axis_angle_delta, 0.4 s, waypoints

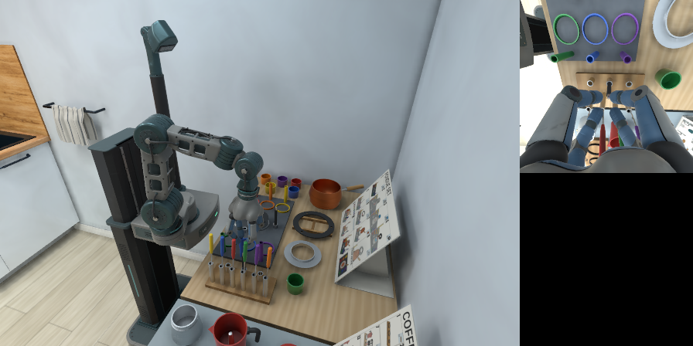R 395 -135 1024, -5 -10 -99, 71 -71 4, 24, tips 0 -22 157, 21 0 157, 0 22 158, -22 0 157. Base. Camera 656 -794 1671, -26 83 -49, 95 30 0

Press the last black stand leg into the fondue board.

position: 0.3 -1.6 -1.6; rotation: -0.96 0.27 0.00 4.2; gripper: 2.4; thumb: 0.0 0.0 0.0; index: 0.0 0.0 0.0; middle: 0.0 0.0 0.0; ring: 0.0 0.0 0.0
base: 0.0 0.0 0.0
